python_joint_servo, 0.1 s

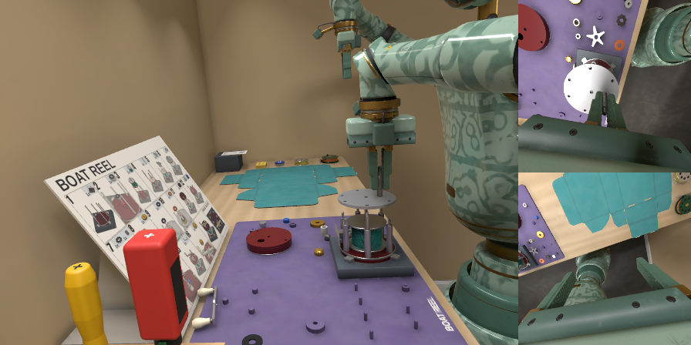R joints 143 52 -97 112 -104 133 -166, 391 -238 371, 0 0 -100, 0 -100 0, 110. L joints 108 69 -92 136 132 -112 18, 363 266 167, 0 0 -100, -100 -6 0, 9. Torso joints 267. Base. Camera 446 907 358, 21 -95 -24, -98 -19 -10
right.servo_j([2.501, 0.912, -1.685, 1.954, -1.814, 2.320, -2.897])
right.gripper.move(0.110)
left.servo_j([1.893, 1.199, -1.604, 2.380, 2.304, -1.948, 0.310])
left.gripper.move(0.009)
torso.move(0.267)
base.move(0.000, 0.000, 0.000)

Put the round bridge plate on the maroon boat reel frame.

left.servo_j([1.859, 1.194, -1.609, 2.385, 2.258, -1.924, 0.299])
left.gripper.move(0.000)
